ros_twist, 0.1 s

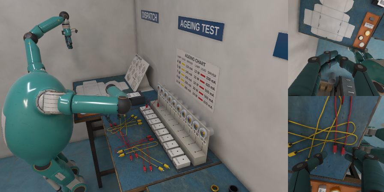R 399 -88 56, 0 5 -100, -100 -5 -1, 43, tips 0 -31 145, 12 30 147, -12 30 146. L 330 511 467, 0 0 -100, 0 -100 0, 0, tips 0 6 145, 12 -3 146, -12 -3 146. Base. Camera -40 -1202 824, 47 76 -45, 84 -54 -3

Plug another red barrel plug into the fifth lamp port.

right_twist: {linear: {x: -0.085, y: 0.025, z: -0.046}, angular: {x: 0.00, y: 0.00, z: -0.15}}
right_gripper: {position: 0.035}
right_thumb: {thumb_x: 0.000, thumb_y: 0.000, thumb_z: 0.000}
right_index: {index_x: 0.000, index_y: 0.000, index_z: 0.000}
right_middle: {middle_x: 0.000, middle_y: 0.000, middle_z: 0.000}
left_twist: {linear: {x: 0.000, y: 0.000, z: 0.000}, angular: {x: 0.00, y: 0.00, z: 0.00}}
left_gripper: {position: 0.000}
left_thumb: {thumb_x: 0.000, thumb_y: 0.000, thumb_z: 0.000}
left_index: {index_x: 0.000, index_y: 0.000, index_z: 0.000}
left_middle: {middle_x: 0.000, middle_y: 0.000, middle_z: 0.000}
cmd_vel: {linear: {x: 0.000, y: 0.000}, angular: {z: 0.00}}
